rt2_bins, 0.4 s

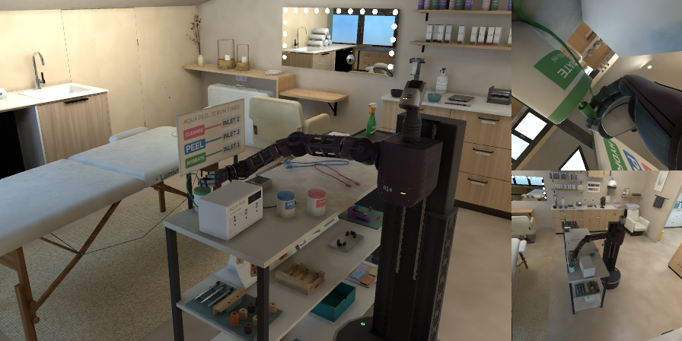R 446 -705 992, 71 -70 -2, 71 71 2, 7, tips 12 31 103, 21 52 105, 5 49 103, -8 36 47, -18 35 43. Base. Camera 1575 700 1713, -67 -65 -35, -69 72 0

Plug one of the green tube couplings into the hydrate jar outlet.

0 127 127 124 128 128 128 255 128 128 128 128 128 128 128 128 128 128 128 128 128 128 128 128 128 128
